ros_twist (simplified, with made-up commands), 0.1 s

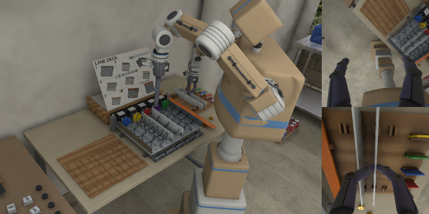R 147 -679 50, 0 0 -100, -72 -70 0, 0, tips 0 -8 146, 0 7 146. L 394 111 495, 0 0 -100, 0 -100 0, 126, tips 0 75 146, 0 -74 147. Base. Camera 410 1135 1105, -3 -83 -55, -100 -2 9

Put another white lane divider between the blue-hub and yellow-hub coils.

right_twist: {linear: {x: 0.003, y: -0.007, z: 0.008}, angular: {x: 0.00, y: 0.00, z: 0.00}}
right_gripper: {position: 0.000}
right_thumb: {thumb_x: 0.000, thumb_y: 0.000, thumb_z: 0.000}
right_index: {index_x: 0.000, index_y: 0.000, index_z: 0.000}
left_twist: {linear: {x: 0.000, y: 0.000, z: 0.000}, angular: {x: 0.00, y: 0.00, z: 0.00}}
left_gripper: {position: 0.126}
left_thumb: {thumb_x: 0.000, thumb_y: 0.000, thumb_z: 0.000}
left_index: {index_x: 0.000, index_y: 0.000, index_z: 0.000}
cmd_vel: {linear: {x: 0.000, y: 0.000}, angular: {z: 0.00}}
